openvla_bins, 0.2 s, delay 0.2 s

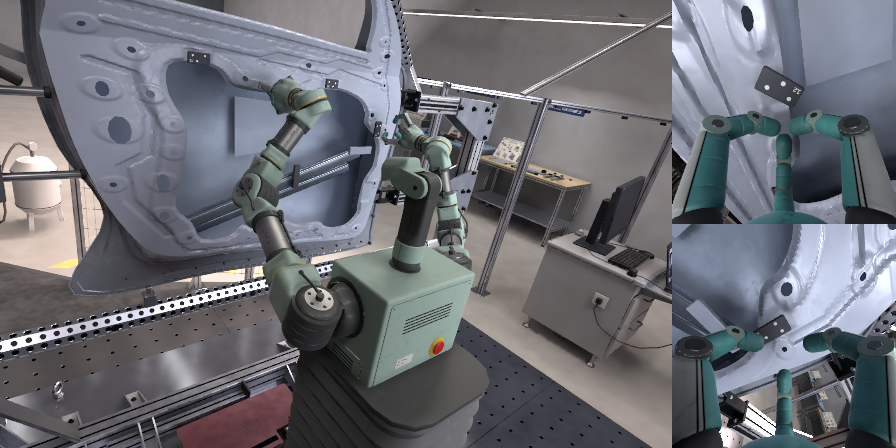R 208 -356 1542, -58 -46 67, 78 -54 30, 47, tips 0 -32 132, 27 15 132, -27 16 132. L -195 -401 1227, -58 -40 71, 6 85 53, 10, tips 0 14 131, 11 -7 131, -11 -6 131. Base. Camera 1775, 15 -91 -38

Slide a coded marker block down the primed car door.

128 128 128 128 128 128 85 128 128 128 128 128 128 128 128 128 121 126 132 135 130 122 25 128 128 128 128 128 128 128 128 128 128 128 128
